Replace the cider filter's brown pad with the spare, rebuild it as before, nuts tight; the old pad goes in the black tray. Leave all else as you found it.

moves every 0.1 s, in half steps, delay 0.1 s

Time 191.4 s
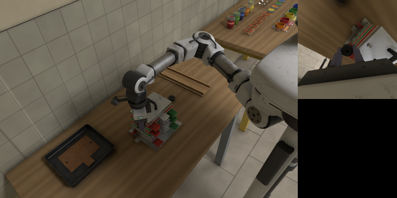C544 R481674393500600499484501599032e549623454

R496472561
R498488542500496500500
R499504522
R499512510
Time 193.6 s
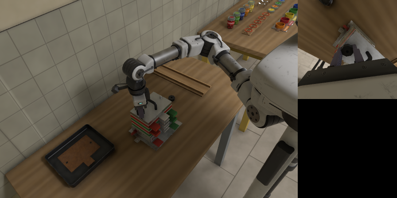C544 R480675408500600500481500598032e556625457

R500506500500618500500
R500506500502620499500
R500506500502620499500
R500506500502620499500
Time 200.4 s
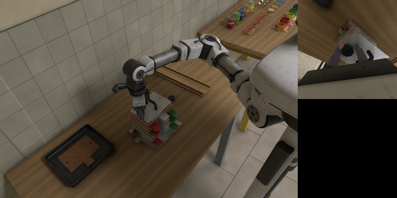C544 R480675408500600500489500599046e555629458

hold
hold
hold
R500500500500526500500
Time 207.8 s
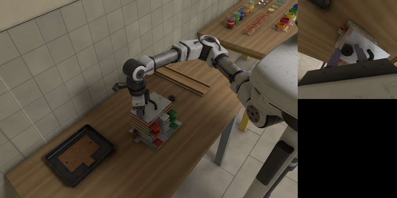C544 R480675408500600500490500599046e555631458

R500500500
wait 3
R500502500
hold
hold
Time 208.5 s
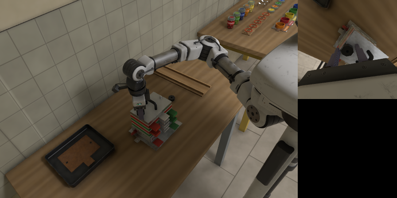C544 R480675408500600500488500599046e555631458

hold
R500500500500500500476
hold
hold
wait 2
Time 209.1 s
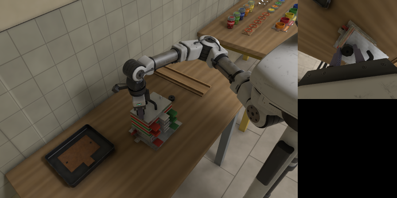C544 R480675408500600500488500599032e555631458

hold
R500500500500524500500
R500500500500570500500
R500500500500604500500
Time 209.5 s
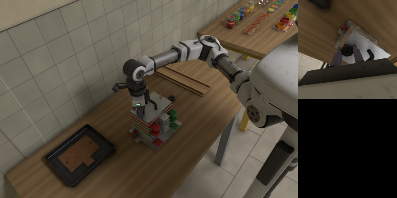C544 R480675408500600500494500600032e555631458

R500500500500616500500
R500500500500618500500
R500500500500618500500
R500500500500616500500
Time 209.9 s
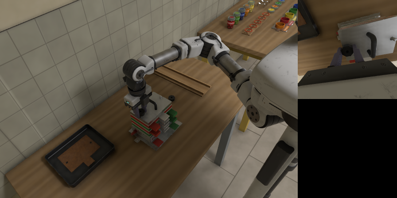C544 R480675408500600500574500567032e556627458

R500500500500616500500
R500500500500618500500
R500500500500618500500
R500500500502616499500
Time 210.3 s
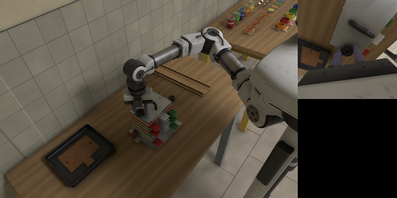C544 R480675408500600500599500489032e557622457

R501498502502616499500
R501498502500618500500
R501498502499618498500
R500498500499618498500
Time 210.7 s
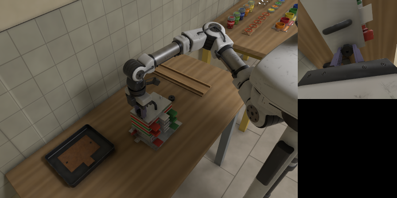C544 R480675408499600500566500425032e558616456

R500498500499618498500e501482494
R502498499499616498500e498504501
R502498499499616498500
R502498499499618498500e499498498
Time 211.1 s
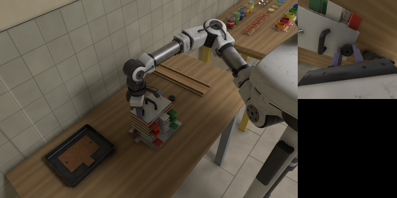C544 R480676408499600500488500401032e558612455

R502498499499618498500e498506501
R502498499499616498500
R502498499499616498500e498504501
R502498499499618498500e498504501
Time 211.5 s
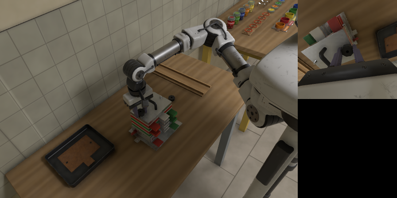C544 R480676408500600500412500452032e558611454

R502498499499618498500
R502498499500618500500e503490498
R500498500500618500500e501504502
R500498500500592500500
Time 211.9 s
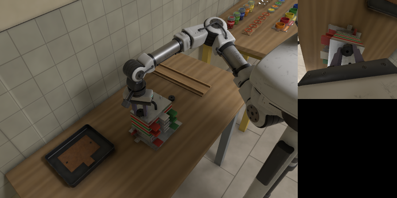C544 R480676408500600500406500534032e558610454

R500498500500546500500
hold
hold
hold
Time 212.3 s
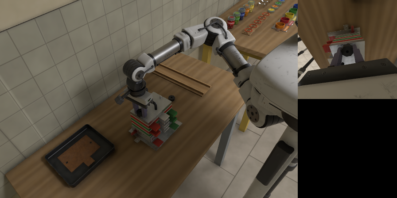C544 R480676408500600500421500561032e558610454

hold
R500496500
hold
hold
R500496500500500500514
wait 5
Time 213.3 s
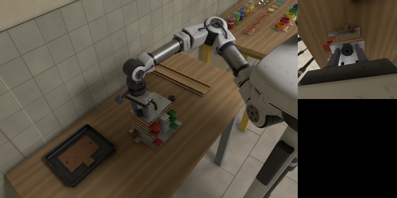C544 R480675408500600500421500561046e558610454

R500500500500476500500
R500500500500430500500
R500500500500396500500
R500502500499384498500e496538512
